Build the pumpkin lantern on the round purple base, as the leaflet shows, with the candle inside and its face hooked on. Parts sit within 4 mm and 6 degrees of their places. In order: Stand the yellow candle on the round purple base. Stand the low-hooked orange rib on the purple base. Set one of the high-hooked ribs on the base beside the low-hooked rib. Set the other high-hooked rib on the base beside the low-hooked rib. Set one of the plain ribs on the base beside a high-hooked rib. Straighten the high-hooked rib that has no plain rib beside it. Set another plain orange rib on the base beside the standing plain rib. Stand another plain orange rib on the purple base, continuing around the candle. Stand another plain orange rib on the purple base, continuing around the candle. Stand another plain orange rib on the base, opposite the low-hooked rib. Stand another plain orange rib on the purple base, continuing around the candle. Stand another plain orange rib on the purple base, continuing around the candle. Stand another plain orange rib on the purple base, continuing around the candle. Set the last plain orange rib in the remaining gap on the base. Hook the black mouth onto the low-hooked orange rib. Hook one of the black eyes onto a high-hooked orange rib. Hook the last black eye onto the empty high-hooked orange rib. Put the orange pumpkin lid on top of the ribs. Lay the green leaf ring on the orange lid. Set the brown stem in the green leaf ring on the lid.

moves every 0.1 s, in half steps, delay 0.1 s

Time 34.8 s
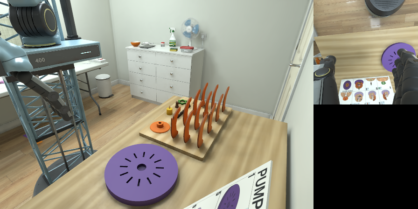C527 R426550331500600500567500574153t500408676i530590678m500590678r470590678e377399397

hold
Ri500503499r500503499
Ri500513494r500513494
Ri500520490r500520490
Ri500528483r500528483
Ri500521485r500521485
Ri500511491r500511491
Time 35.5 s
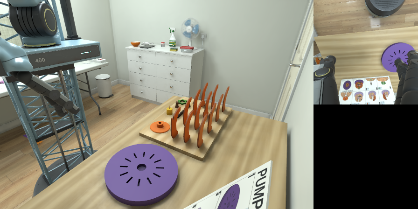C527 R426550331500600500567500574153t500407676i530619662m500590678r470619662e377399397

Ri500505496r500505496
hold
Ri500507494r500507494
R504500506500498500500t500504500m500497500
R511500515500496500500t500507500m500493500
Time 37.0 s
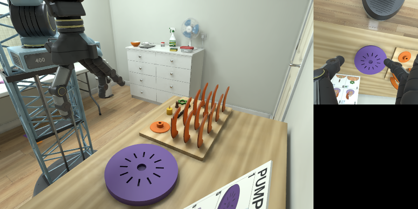C527 R455551368501600500542499591101t500432676i530625657m500556678r470625657e390394407

R570502591502480500500t500509499m500488500
R570504591502478500500t500509499m500488500
R568502591502478498500t500509500m500489500
R568502591502480498500t500509500m500489500
R568502591502480498500t500510500m500495500
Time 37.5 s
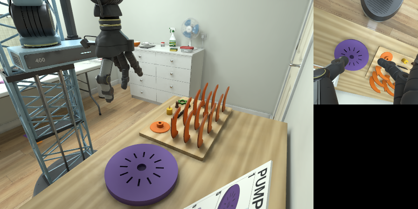C527 R473552392500600501525499597072t500444676i530625657m500539678r470625657e401395412

R570504591502480500500t500510500m500495500
R570504589502478500500t500511500m500496500
R570504589502478500500t500511500m500496500
R570502589502480498500t500512500
R570502591502480498500t500503500i500499500m500494499r500499500
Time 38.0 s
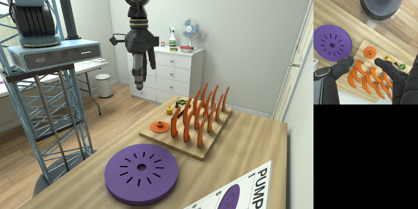C527 R491552414500600502507498600051t500459676i530625657m500533678r470625657e414398415

R568502591500480498500t500510498i500497503m500482495r500497503
R570502591500478500500t500502500i500501499m500501500r500501499
R568504591502478500500t500502500i500501499m500502501r500501499
R570504589502480500500t500500501i500501499m500510503r500501499
R563504582502482498500i500501499m500505501r500501499
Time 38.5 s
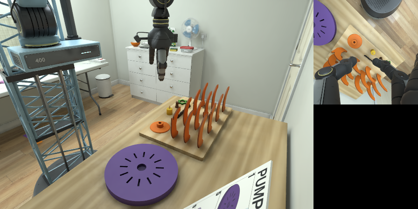C527 R509553437499600503489497599042t500464676i530624658m500529678r470624658e428403419

R553502572502484498500t500501500
R537508548500488498500
R520514525
R507516510500498500500
hold
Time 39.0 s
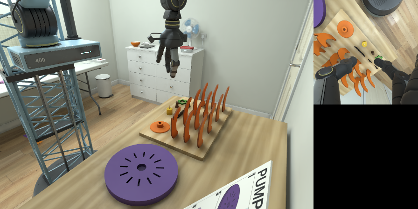C527 R517556449499600503480497598045t500465676i530625657m500533678r470625657e437408422

hold
hold
hold
hold
R500508500e498510494
R500520500e498522496
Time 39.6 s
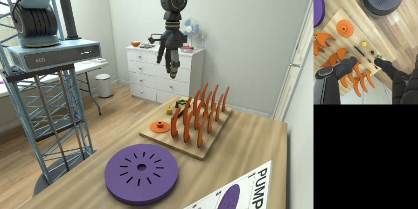C527 R517556449499600503480497598045t500465676i530625657m500533678r470625657e437409421

R500534498e498536498
R500546498e500544500
R498556500e504550498
R500556500e504550498
R500550500e502548500
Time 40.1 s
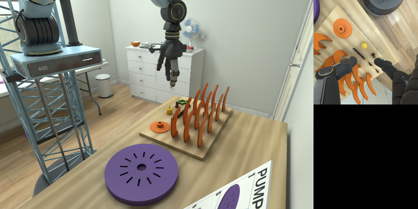C527 R517569449499600503480497598045t500465676i530625657m500533678r470625657e438420421

R500546500e500546500
R500544500e498544500
R500546500e500546500
R500544500e498544500
R500542500e498544500
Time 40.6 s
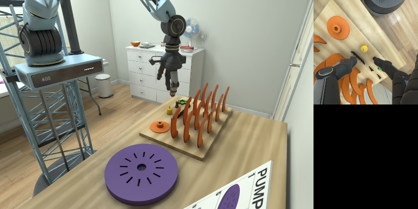C527 R517580449499600503480497598045t500465676i530625657m500533678r470625657e438432421

R500544500e498544500
R500546500e500546500
R498546500e500546500
R500540500e496542500
R500530500e492536501
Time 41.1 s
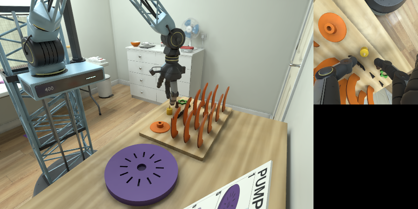C527 R517592449499600503480497598045t500465676i530625657m500533678r470625657e438443421

R500514500e492520501
Re496506500
hold
hold
hold
